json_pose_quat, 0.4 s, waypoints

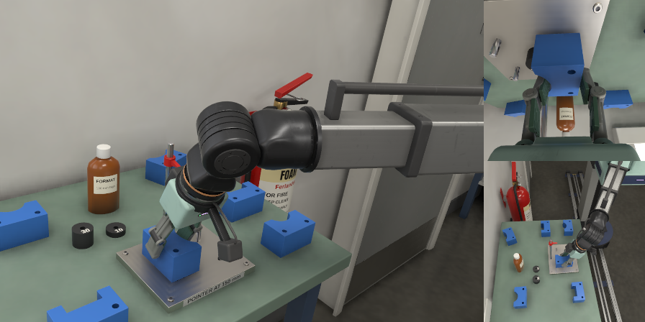R 693 -440 61, 1 -43 -90, 100 0 1, 40. Camera 1034 25 472, -65 -64 -42, -74 66 13
{"arm": {"position": [0.693, -0.440, 0.061], "rotation": [0.159, 0.689, 0.690, -0.151], "gripper": 0.040}}

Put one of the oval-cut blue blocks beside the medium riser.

{"arm": {"position": [0.693, -0.440, 0.054], "rotation": [0.159, 0.689, 0.691, -0.150], "gripper": 0.027}}
